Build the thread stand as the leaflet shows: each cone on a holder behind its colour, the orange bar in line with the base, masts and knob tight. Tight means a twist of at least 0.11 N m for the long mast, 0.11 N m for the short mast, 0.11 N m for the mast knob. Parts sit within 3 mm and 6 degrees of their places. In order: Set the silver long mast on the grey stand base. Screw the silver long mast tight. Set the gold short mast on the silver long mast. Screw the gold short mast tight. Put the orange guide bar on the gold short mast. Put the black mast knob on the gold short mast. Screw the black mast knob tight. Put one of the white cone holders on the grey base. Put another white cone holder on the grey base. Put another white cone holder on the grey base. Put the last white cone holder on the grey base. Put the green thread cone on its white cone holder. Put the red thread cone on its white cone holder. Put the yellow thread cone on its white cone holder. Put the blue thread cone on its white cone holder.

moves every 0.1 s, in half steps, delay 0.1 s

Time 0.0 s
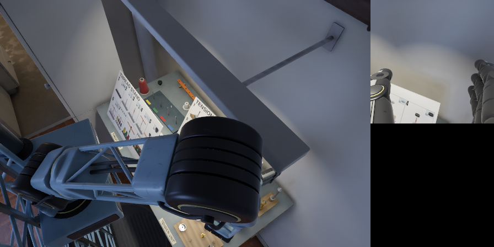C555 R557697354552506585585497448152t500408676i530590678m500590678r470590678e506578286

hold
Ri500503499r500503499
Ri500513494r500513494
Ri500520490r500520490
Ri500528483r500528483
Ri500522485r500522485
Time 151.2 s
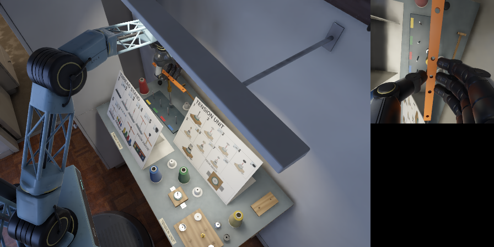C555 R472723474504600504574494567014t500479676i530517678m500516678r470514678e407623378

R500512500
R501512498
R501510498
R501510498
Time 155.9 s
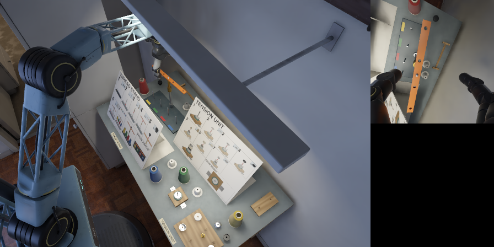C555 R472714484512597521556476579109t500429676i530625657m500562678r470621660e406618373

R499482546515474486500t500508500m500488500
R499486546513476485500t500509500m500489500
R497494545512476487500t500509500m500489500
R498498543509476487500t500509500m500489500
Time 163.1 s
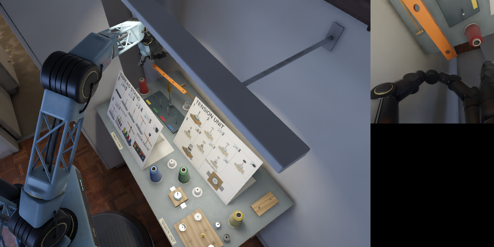C555 R458719503515591538403520489021t500476675i530603673m500520677r470594676e420621370

R519446440461458499500
R519452440458460504500
R522468439458464507500
R522486442461470509500
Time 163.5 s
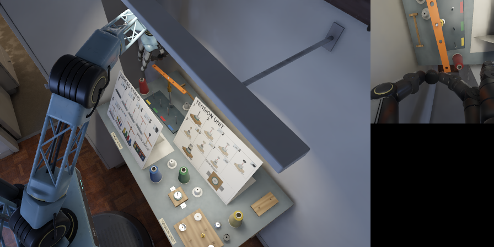C555 R462709490506599515412513455021t500476675i530603673m500520677r470594676e426624369

R522504449470478510500
R518518459480486508500
R514518473489494505500
R505510489
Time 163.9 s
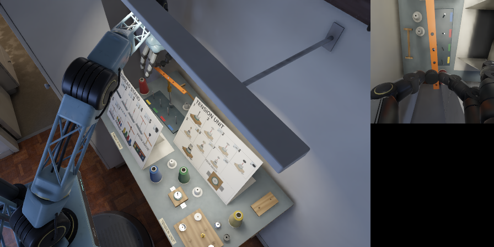C555 R466711481501600501417501444021t500476675i530603673m500520677r470594676e431628371

hold
R498502499497500500500
hold
hold
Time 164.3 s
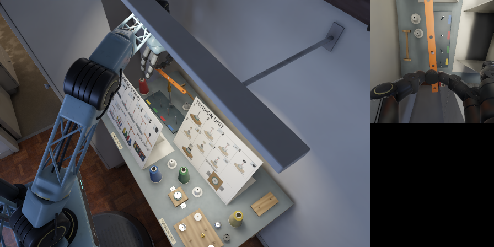C555 R466711481500600500417500444021t500476675i530603673m500520677r470594676e431628371

R508508489
R518520476e501488486
R523526468e504486481
R520524470
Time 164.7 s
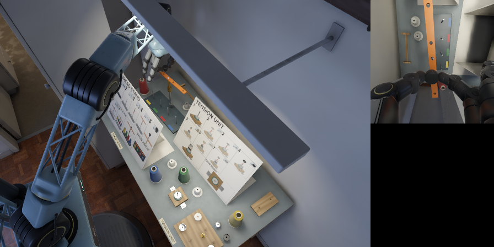C555 R469714477500600500417500444021t500476675i530603673m500520677r470594676e431627370

R515522479
R511518485
R504512495
R501504498
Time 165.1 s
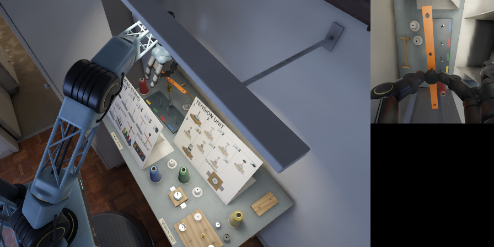C555 R471719473500600500417500444021t500476675i530603673m500520677r470594676e433626367

hold
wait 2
R498502499
R500506497
R500508497
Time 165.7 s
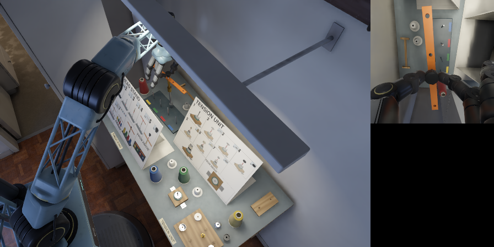C555 R471719473500600500417500444021t500476675i530603673m500520677r470594676e433626367

R500510500
R500510500
R500500500
hold
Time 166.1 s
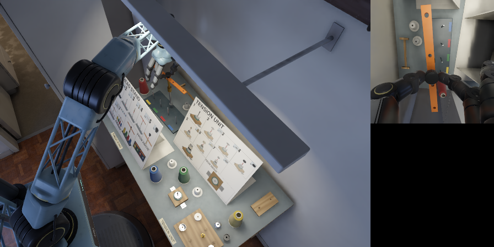C555 R471721473500600500417500444021t500476675i530603673m500520677r470594676e433626367

hold
hold
hold
hold
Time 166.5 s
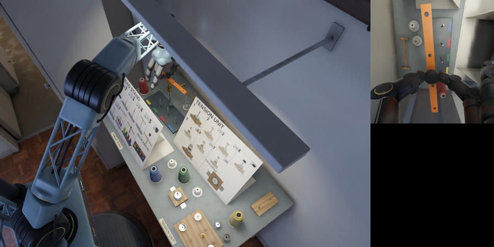C555 R471721473500600500417500444021t500476675i530603673m500520677r470594676e433626367

hold
hold
R500502500
R500504500
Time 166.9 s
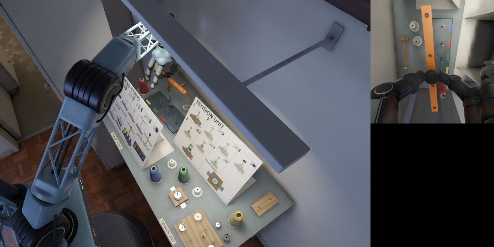C555 R471720473500600500417500444021t500476675i530603673m500520677r470594676e433626367

R500506500
R500506497
R501508498
R501504498
